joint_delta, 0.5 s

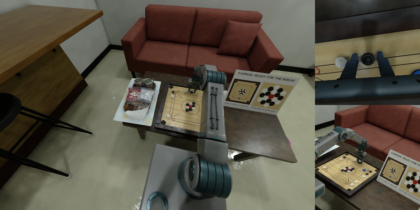R joints -1 71 2 54 -2 55 5, 739 18 510, 0 0 -100, -5 -100 0, 38. Torso joints 263. Base. Camera -6 167 1264, 56 13 -82, 23 -97 0

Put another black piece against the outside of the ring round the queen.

R500499500503500498500484 B500500500
